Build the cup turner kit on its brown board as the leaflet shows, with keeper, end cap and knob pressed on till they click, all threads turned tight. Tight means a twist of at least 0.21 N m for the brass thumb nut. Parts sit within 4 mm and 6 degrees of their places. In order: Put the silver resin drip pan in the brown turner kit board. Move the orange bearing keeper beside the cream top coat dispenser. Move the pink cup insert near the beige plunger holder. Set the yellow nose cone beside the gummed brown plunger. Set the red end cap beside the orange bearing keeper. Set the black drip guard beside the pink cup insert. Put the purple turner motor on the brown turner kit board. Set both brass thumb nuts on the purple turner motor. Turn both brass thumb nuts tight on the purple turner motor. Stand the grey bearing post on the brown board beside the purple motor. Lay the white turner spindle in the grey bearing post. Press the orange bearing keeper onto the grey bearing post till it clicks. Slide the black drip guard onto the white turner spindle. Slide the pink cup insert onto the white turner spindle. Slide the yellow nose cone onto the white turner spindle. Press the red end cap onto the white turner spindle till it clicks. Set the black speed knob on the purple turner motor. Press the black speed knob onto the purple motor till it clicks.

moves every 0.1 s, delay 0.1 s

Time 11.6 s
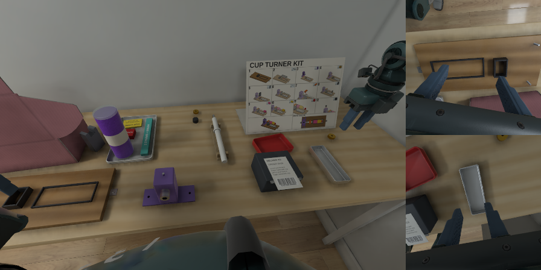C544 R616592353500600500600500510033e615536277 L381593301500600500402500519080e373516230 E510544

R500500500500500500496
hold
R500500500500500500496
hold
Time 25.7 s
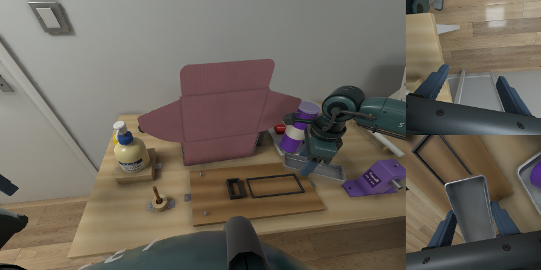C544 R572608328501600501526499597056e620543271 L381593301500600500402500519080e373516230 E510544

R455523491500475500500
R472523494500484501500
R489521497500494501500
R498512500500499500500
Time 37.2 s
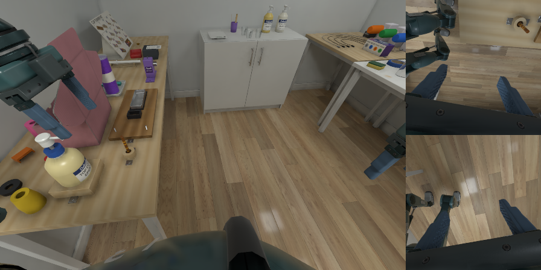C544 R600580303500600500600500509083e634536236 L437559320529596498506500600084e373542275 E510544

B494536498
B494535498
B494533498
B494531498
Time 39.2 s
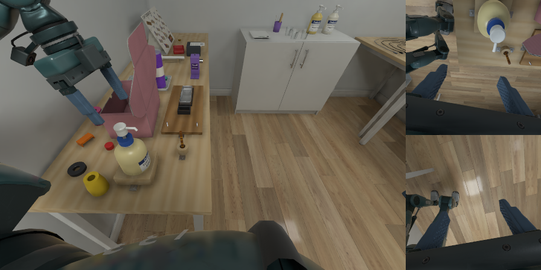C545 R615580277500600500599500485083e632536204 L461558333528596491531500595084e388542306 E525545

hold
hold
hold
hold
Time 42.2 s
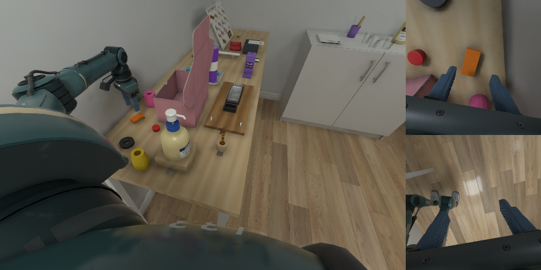C546 R622580254500600500594500466083e624535179 L424616406500600500425500566056e415555331 E535546

hold
L502511500500501500500
L504522499500502500500
L504528499
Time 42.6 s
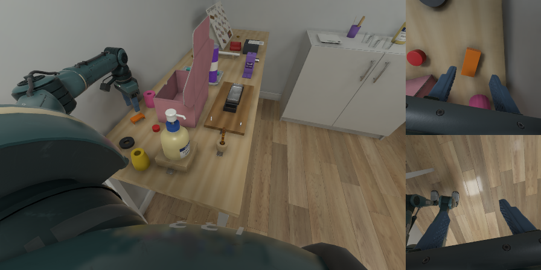C546 R622580254500600500594500466083e624535180 L424618406500600500425500567056e415556332 E535546

L502526499
L501521500
L501514500
L500506500
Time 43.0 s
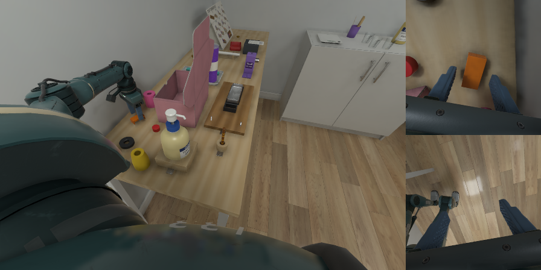C546 R622580254500600500594500466083e624535180 L425629405500600500426500567056e418560332 E535546

L500502500
hold
hold
L500500500500500500460
L500500500500500500460
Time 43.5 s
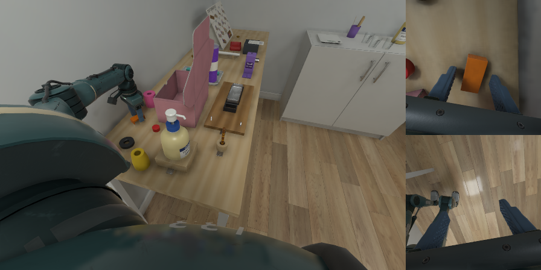C546 R622580254500600500594500466083e624535180 L425631405500600500426500567055e419561332 E535546

L500500500500500500460
L500500500500500500460
hold
hold
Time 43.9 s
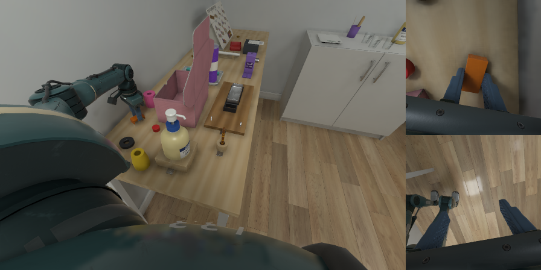C546 R622580254500600500594500466083e624535180 L425631405500600500426500567029e419561332 E535546

hold
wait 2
Le499493502
Le499489503
hold
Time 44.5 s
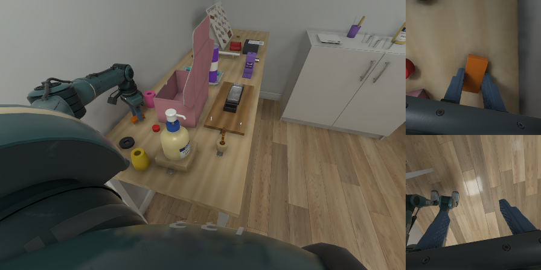C546 R622580254500600500594500466083e624535180 L425631405500600500426500568029e418560332 E535546

Le499491502
hold
L500499501e501490503
Le502489503
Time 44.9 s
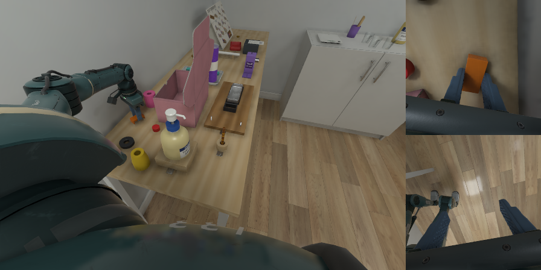C546 R622580254500600500594500466083e624535180 L425631405500600500426500567029e418556333 E535546

hold
Le501492502
L499500500
L499499500
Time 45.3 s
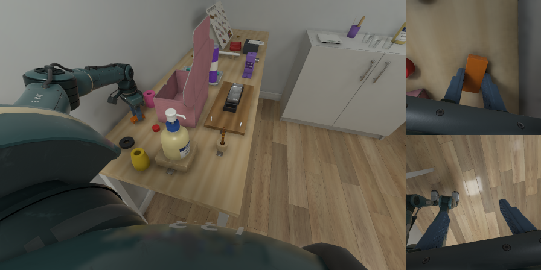C546 R622580254500600500594500466083e624535180 L426630405500600500426500567029e419552334 E535546

hold
hold
hold
L500485500
L501468499500501500500
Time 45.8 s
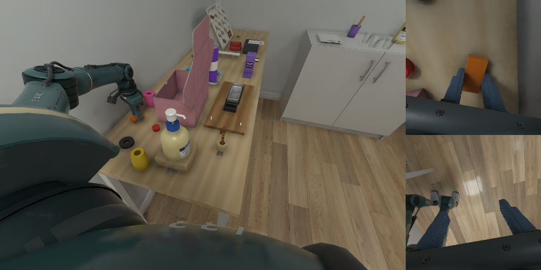C546 R622579254500600500594500466083e624535180 L425630405500600500426500567029e419552334 E535546

L503452497501505499500
L506442495502509498500
L506436494502511498500e480478488
L507435494502511498500
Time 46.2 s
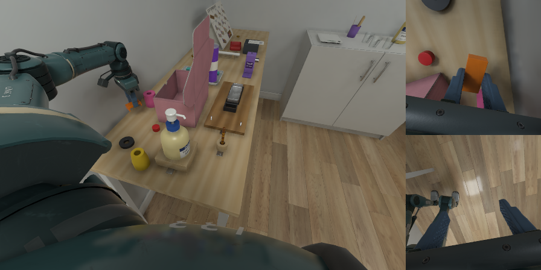C546 R622579254500600500594500466083e624535180 L427608404502600502433499574029e411545331 E535546

L507436494502511498500
L507437493501511498500
L509437490501512498500
L513440485502513499500
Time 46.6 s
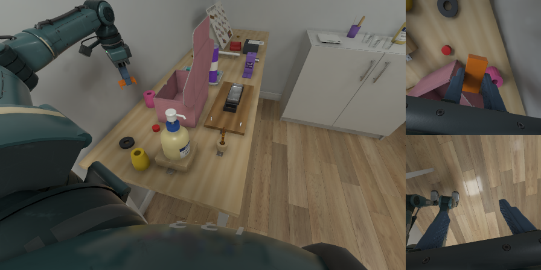C546 R622580254500600500594500466083e624535180 L430577400506600505448499585029e406537327 E535546

L520452473502513500500
L527466460502513499500
L531481451501513499500
L534494446500512500500
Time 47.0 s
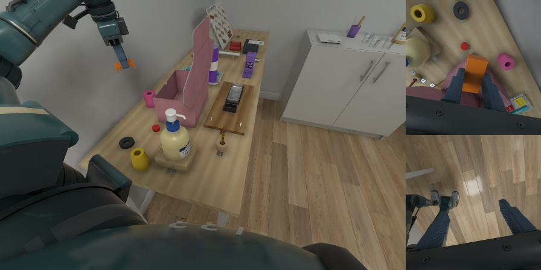C546 R622580254500600500594500466083e624535180 L439561387507599508463495593029e403536324 E535546

L536500444500511500500
L536501444500511500500
L536501443500512500500
L536502444499512500500
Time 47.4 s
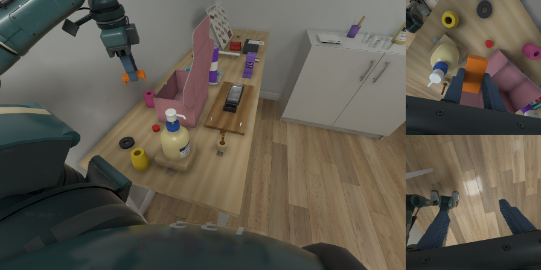C546 R622580254500600500594500466083e624535180 L454560363507599509480493598029e397537317 E535546

L539502446499512500500
L543501448499511500500
L549501453499511501500e523490524
L553503460499512501500e534485532
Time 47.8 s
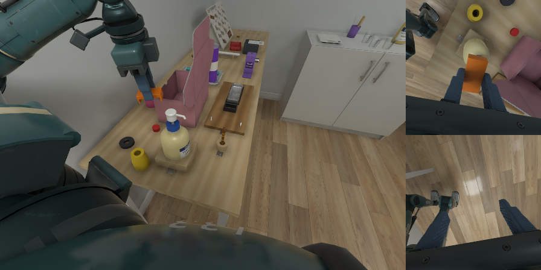C546 R622580254500600500594500466083e624535180 L470560341507599509497492600029e399537319 E535546

L554512466498513501500e542487534
L551524471498514502500e543493532
L538541479498513502500e531501522
L524556484498513501500
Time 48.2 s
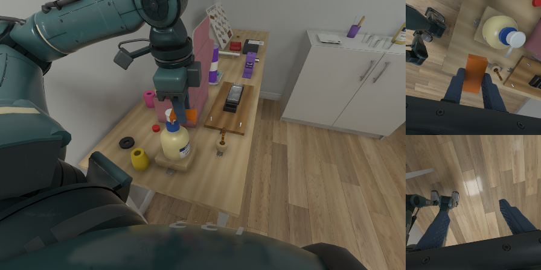C546 R622580254500600500594500466083e624535180 L493570327505600506519493598029e418532335 E535546

L513565488498512501500
L508566490498511502500
L507566490497512502500
L506565490497512502500
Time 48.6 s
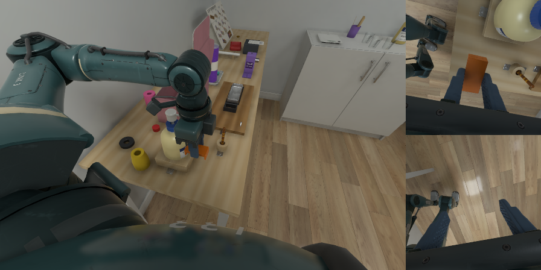C546 R622580254500600500594500466083e624535180 L497594323503600504534496594029e422538337 E535546

L505561491498510502500e515523505
L504555493499508502500e515519505
L502542496499505501500
L501528498
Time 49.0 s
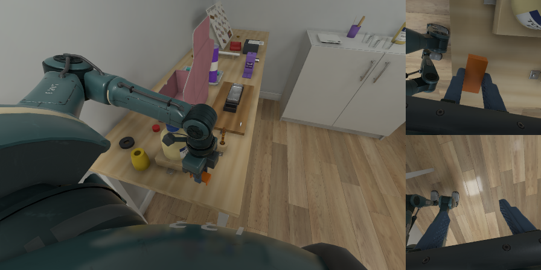C546 R622580254500600500594500466083e624535180 L499619320500600501547500588029e428548339 E535546

L500514499
hold
hold
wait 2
L500508500
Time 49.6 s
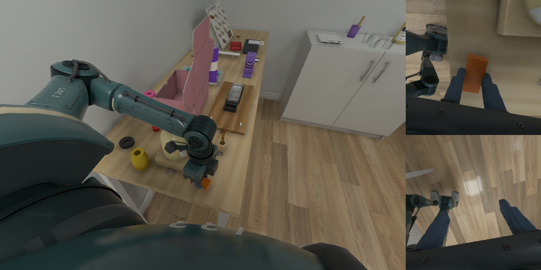C546 R622579254500600500594500466083e624535180 L499624320500600500547500588029e429551340 E535546

L500516500
L500517500
L500512500
L500506500
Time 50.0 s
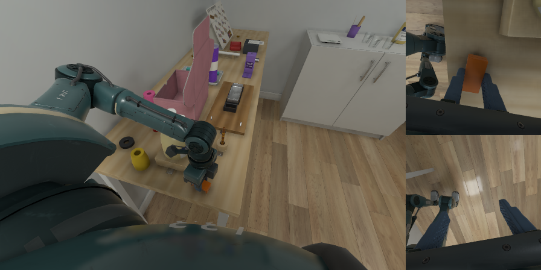C546 R622580254500600500594500466083e624535180 L499629320500600500547500588029e430554339 E535546

hold
L500501500
hold
L500501500500500500524
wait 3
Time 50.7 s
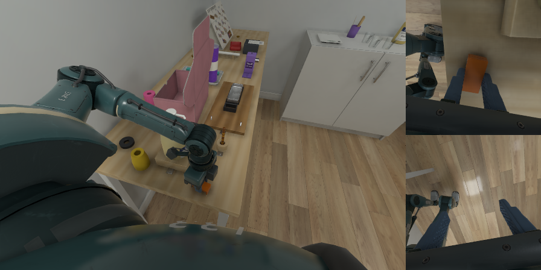C546 R622580254500600500594500466083e624535180 L499631320500600501547500588029e430554340 E535546

hold
hold
hold
hold
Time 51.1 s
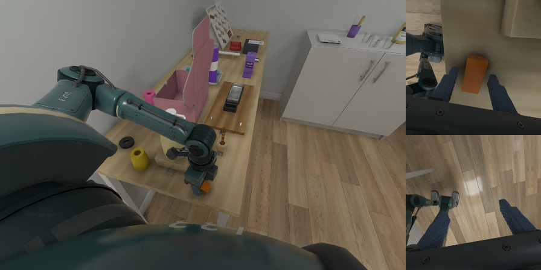C546 R622580254500600500594500466083e624535180 L499631320500600501547500588053e430554339 E535546

hold
hold
L500485500
L500468501
L498452505
